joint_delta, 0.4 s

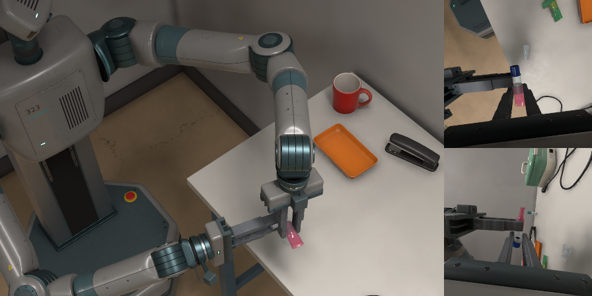R joints 61 10 -60 85 89 -23 -119, 699 242 189, 27 96 -2, -2 -1 -100, 21. L joints 104 34 -91 71 100 -95 24, 734 252 190, 5 -8 -100, 25 97 -6, 25. Torso joints 634. Camera 1368 -323 1628, -51 33 -80, 61 79 -6

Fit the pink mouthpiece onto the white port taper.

R498498499501496505500523 L500502500503500500505490
